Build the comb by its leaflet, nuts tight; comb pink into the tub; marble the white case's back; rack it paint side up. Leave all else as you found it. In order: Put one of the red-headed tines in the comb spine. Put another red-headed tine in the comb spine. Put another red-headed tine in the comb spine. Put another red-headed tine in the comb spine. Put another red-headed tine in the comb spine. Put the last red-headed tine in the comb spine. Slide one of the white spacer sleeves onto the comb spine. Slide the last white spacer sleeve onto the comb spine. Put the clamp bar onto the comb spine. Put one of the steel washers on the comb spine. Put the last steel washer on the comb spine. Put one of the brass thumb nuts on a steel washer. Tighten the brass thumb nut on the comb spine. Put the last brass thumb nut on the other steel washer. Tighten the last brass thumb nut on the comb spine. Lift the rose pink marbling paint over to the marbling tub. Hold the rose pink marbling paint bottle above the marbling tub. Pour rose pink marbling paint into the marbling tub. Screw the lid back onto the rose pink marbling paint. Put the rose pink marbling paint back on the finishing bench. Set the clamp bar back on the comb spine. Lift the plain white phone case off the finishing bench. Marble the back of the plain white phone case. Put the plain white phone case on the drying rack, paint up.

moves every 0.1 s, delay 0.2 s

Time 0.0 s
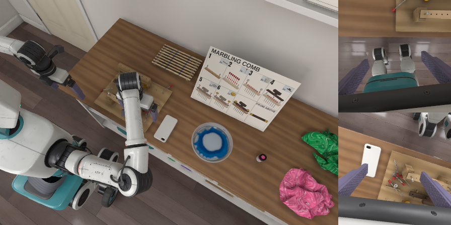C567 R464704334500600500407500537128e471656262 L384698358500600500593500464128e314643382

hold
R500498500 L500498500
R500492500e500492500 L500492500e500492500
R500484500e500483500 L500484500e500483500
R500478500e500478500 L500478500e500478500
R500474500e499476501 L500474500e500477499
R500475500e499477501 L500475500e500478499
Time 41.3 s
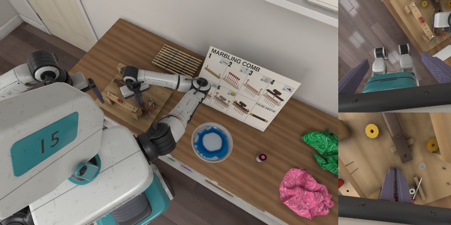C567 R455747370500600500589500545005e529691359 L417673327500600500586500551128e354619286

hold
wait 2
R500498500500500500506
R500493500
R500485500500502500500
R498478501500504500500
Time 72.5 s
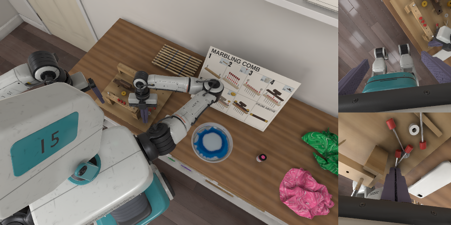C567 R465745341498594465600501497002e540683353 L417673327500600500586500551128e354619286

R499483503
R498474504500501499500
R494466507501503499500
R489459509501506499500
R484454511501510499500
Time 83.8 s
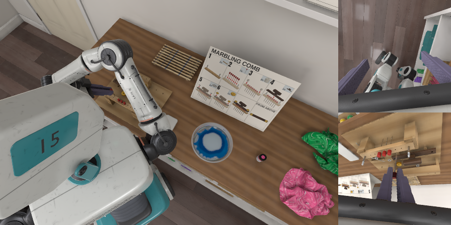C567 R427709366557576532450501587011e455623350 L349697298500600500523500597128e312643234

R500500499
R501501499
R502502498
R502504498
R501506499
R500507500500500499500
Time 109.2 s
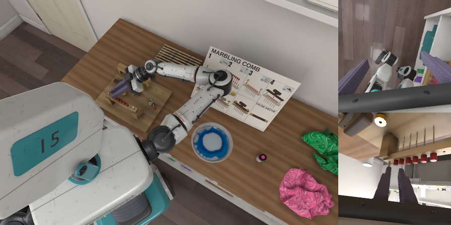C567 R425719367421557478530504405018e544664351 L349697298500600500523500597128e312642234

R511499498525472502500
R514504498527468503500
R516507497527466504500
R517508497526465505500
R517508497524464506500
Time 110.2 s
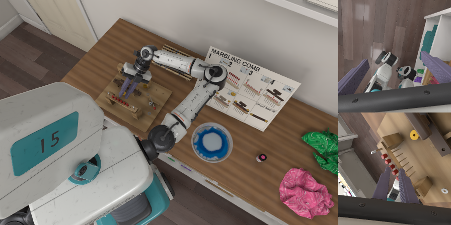C567 R439722365447575459578561511021e539663355 L349697298500600500523500597128e312642234

R517507498515460511500e492496506
R518507498514460511500
R518508498512460512500
R518507498510459512500
R518507498508458513500
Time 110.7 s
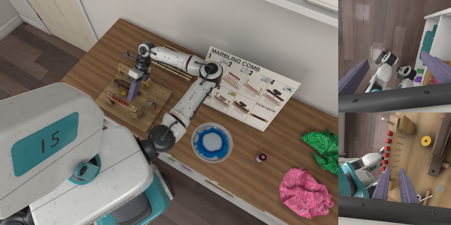C567 R449726364466580451531559575021e536663358 L349697298500600500523500597128e312643234

R518507498507458514500
R518507498505459514500e491500506
R518506498503459514500e491499506
R518506498501459515500e491503506
R518507498499459515500e491505506
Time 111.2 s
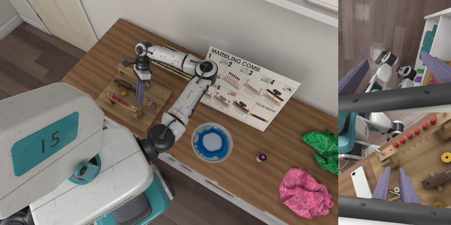C567 R460730363489582444446543573021e530664362 L349697298500600500523500597128e312642234

R518506499498459515500e492504505
R518506499496459516500e490503506
R518506499494460516500
R517506499493463515500
R514504499493467513500
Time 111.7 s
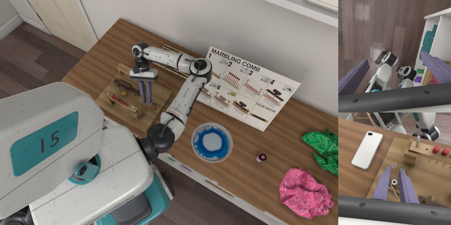C567 R469733362508580440404522516021e527666364 L349697298500600500523500597128e312642234

R511503499495475509500
R507502499497485506500
R503501500498493503500
hold
hold
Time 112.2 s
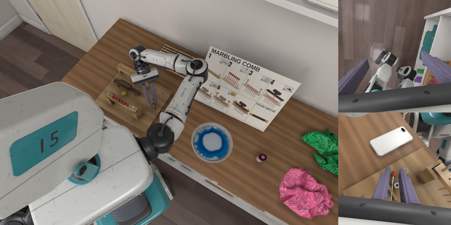C567 R476735361524577440407500462021e524668366 L349697298500600500523500597128e312642234

hold
R500503499
R501507497
R502512496
R502514495
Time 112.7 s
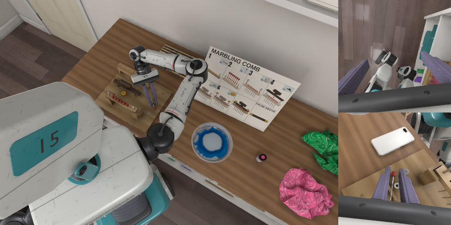C567 R476736361524576440408499462021e524668366 L349697298500600500523500597128e312642234

R501514495
R501512496
R501509497
R501506498
hold
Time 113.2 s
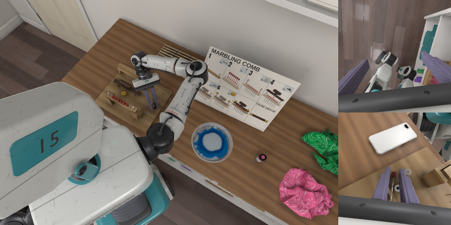C567 R477743359524576440408499462021e524671366 L349697298500600500523500597128e312642234

R500501500
R500500500501500500496
hold
hold
R500500500500500500496
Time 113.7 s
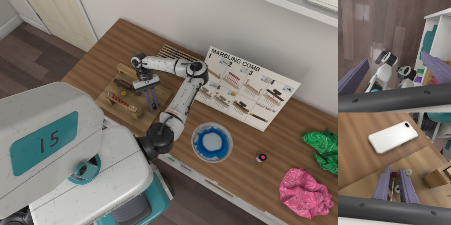C567 R477744358525577441408500462021e525671365 L349697298500600500523500597128e312642234

hold
R500500500499500500497
hold
R500500500500500500497
hold
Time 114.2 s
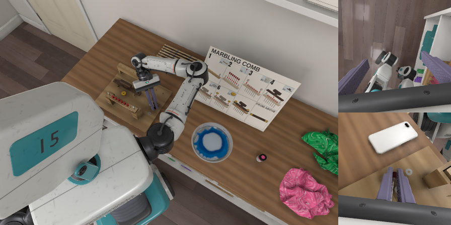C567 R477744358524576440408500462011e525671365 L349697298500600500523500597128e312642234

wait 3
R499496500500501500500
R498490500500502500500e501494500
R494479502500505500500e503490499
R489467503501508500500e503489498
R481458505501512501500e501486499
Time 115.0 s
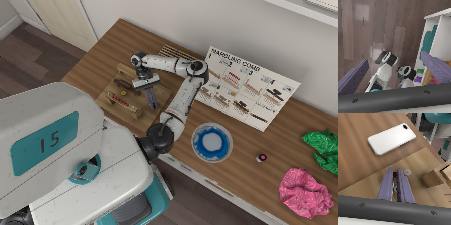C567 R477741359523577440407500464011e525670365 L349697298500600500523500597128e312642234

R472455507500516502500
R462462510500518501500
R454473513499518501500
R446486516498517501500
R440495518498517501500
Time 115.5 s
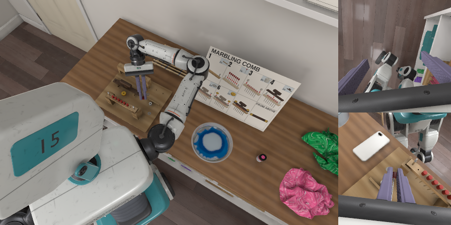C567 R461720363505578437400498491011e524664366 L349697298500600500523500597128e312642234

R437500519498518502500
R437501519498519502500e463500510
R437501519497518502500
R438501520497518502500
R441505519497518502500
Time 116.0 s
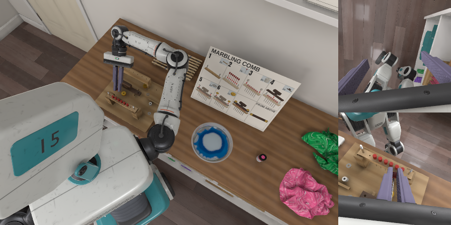C567 R428717373482575436403497524011e504663372 L349697298500600500523500597128e312642234

R446511517496517502500
R454525515495517502500
R462537512495517502500
R472545510496515502500
R479547508496513502500
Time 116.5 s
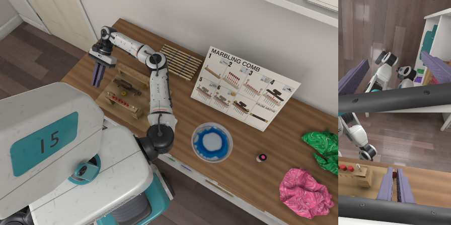C567 R399724381460568439416499554011e484669374 L348697298500600500523500597128e312642234

R486540505497509501500
R493529503499505501500
R497518502
R500511500500501500509
R500505500
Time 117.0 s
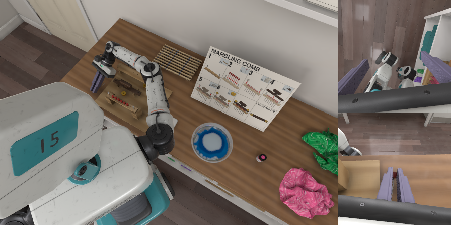C567 R391744384448563442426500567011e477683372 L349697298500600500523500597128e312642234

R501503500
hold
hold
hold
hold
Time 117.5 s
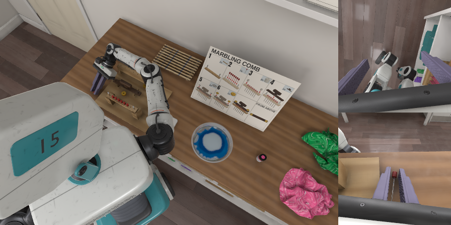C567 R391746384448563443426501568020e477684372 L349697298500600500523500597128e312642234

hold
R500496500e501493501 L503503506501498500460
R501490500501501500500e509490503 L507506513501495499460
R507481500502502501500e524486505 L512511524501491499460
R516473499503504501500 L516516534501488498500
R527467498505505501500 L520520542502486498460
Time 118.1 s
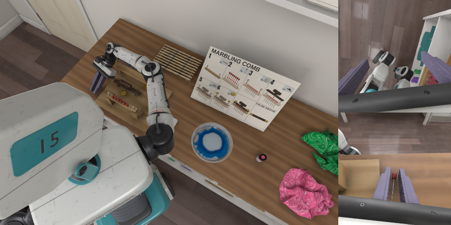C567 R391743384447564444427500568020e479682372 L351699302501600501518499598128e312642236

R536465495506506502500 L523522546503484498460
R543468493507507503500 L524523548503483498460
R548473492507508503500 L524523548502482497463
R552477492506507502500 L524522548502482497500
R555480492506507502500 L523522548503483497500e520504541
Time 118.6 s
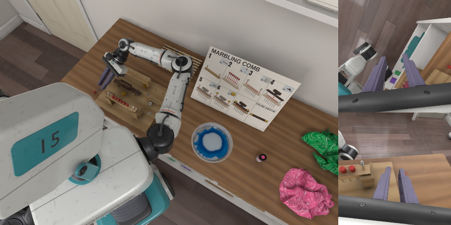C567 R409726382439568459436488576020e510670371 L362711326504600503489497599028e317640259

R556482491506507502500 L523523548503483497500
R557482491506507502500 L523523548502483497500
R557482492506507502500 L523523549502483497500
R557482492507507502500 L523522549502483497500
R557482491507507502500 L523522548502482497500
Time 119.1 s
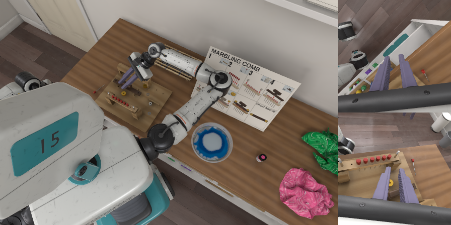C567 R440715378431569478450475583020e544667351 L375723352508599507457497590021e328645283

R558482492507507502500 L523522547502483497500
R558482492506507502500e522516439 L521521544503484497500
R558481492506507502500 L518518539502486497500
R558481492507507502500 L513512529502490498500
R558482492507507501500 L508507519502494499500
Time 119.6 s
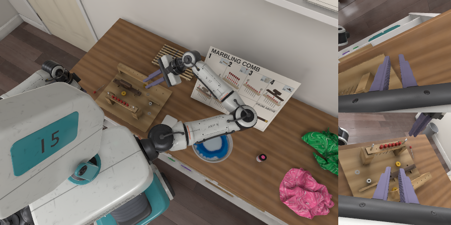C567 R474704373425566501466460585020e565675311 L388736379511599511429500571021e350657304

R555482492506506501500 L503503509
R549484493505505502500 L501501503501499500500
R537488495504504501500
R524492498502503500500e498507489
R511496500501501500500e499505498
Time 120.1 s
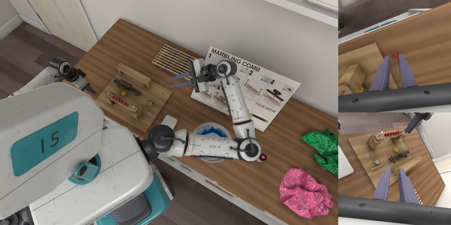C567 R501695369424563518477449583020e565680288 L390738384511599513425499566021e355660306

hold
R501500500
hold
L500501500
L500504500
L499508500500501500500
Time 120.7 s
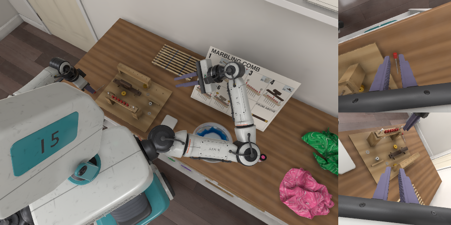C567 R504694369424563519478448583020e565682288 L390738384511598513425499566021e355660306

L499512501
L499514501500501499500
L500515501
L500513501
L501510500
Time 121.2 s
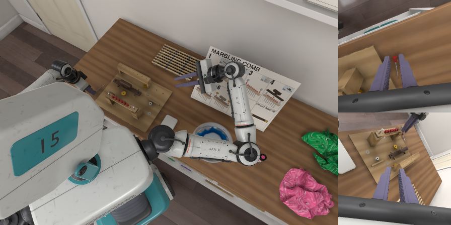C567 R504694369425563519478448583020e565682288 L390744384512598513426500568021e355663307

L500507500
hold
hold
L501500500500500500496
hold
L500500500
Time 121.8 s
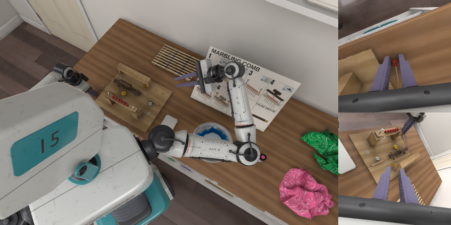C567 R504694369425563519478448583020e565682288 L390748384512598513426500568021e355666307

hold
L500500500500500500496
hold
L500500500500500500496
hold
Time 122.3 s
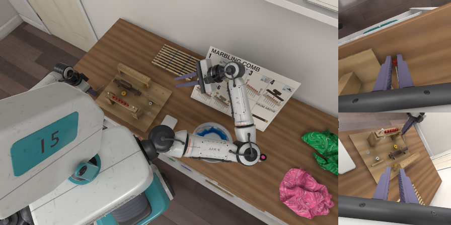C567 R504694369425563519478448583020e565682288 L390748384512598513426500567013e356666307

L500500500500500500497
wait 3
L500496500499499499500
L501491500498497498500
L505482498496491493500
L509474495493483488500
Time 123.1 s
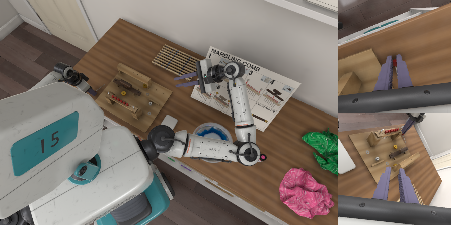C567 R504694369425563519478448583020e565682288 L390747384513598513426501567010e356666307

L514467491488476483500
L522464488483471480500
L528466485479469479500
L532469482476469479500
L534471480474470480500
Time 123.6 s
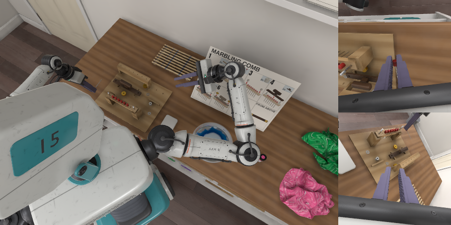C567 R504694369425563519478448583020e565682288 L398730380538593502411536527010e354663306

L536473478471472482500e495502498
L537474478468474483500e496504497
R500501500 L538473479467476484500e496506498
L537473478464478485500
L535472478462480485500
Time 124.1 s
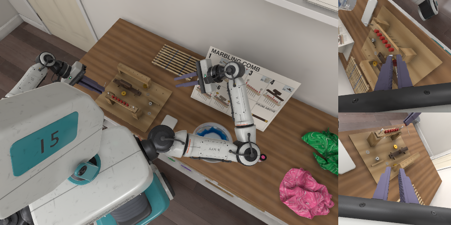C567 R504694369424563519478448583020e565682288 L416716370567573488429559461010e351664305

L535472479461483486500
L534474480462487488500
L532482482467491490500
L529492485474493493500
L524504489484496495500
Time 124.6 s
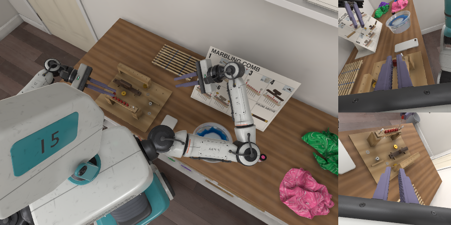C567 R504694369425563519478448583020e565682288 L436701358589539476465524409010e349670304

L519513492492498497500
L513514495
L508510498
L503505499
hold
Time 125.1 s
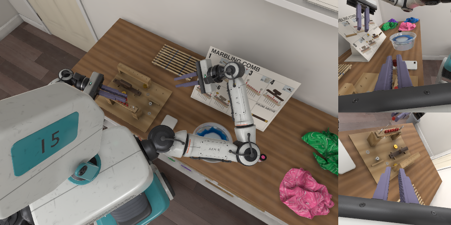C567 R504694369425563519478448583020e565682288 L448703353594524474473500404010e350677304

hold
L500500500
hold
L500501501
L501502502500500501500
L501503502
L501504503499500501500
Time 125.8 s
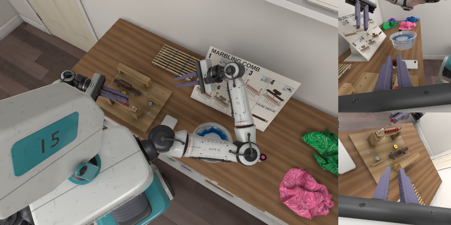C567 R504694369425563519478448583020e565682288 L449705353593524474473501404010e351678304

L500507502
L500507500
L500506500
L500505500
hold
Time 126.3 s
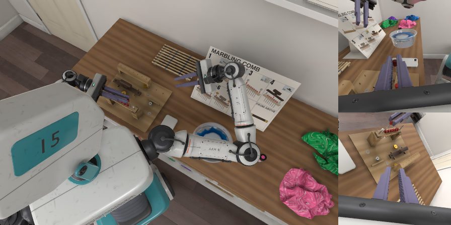C567 R504694369425563519478448583020e565682288 L449707353593525474473499404010e353679305

hold
hold
L500504500
L500510500
L500517500
L500522500
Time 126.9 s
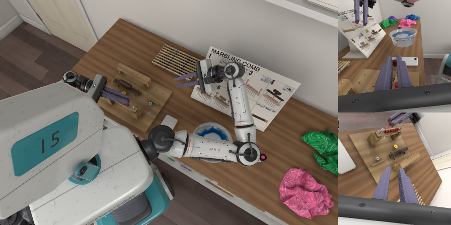C567 R504694369425563519478448583020e565682288 L449709354593525474473499404010e353680305

L500522500
L500519500500500500507
L500512500
L500507500
hold
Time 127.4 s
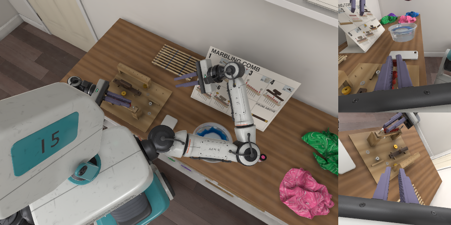C567 R504694369425563519478448583020e565682288 L449720354593525474473499404010e355686305

R500500500
hold
hold
hold
L500501500
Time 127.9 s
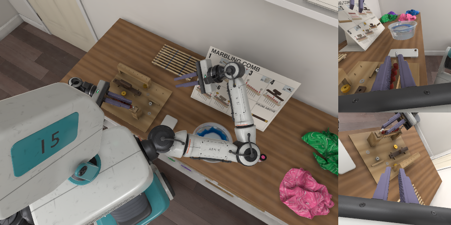C567 R504694369425563519478448583020e565682288 L449721354593526474473500404017e356686305

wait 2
R495506500499498497508 L500498500
R489514500499496493500 L499494499
R480525499498493488500 L495489494
R473534498497490483500 L490487486
R467540497496487480500 L482488476
R465543497495485479500 L475490468
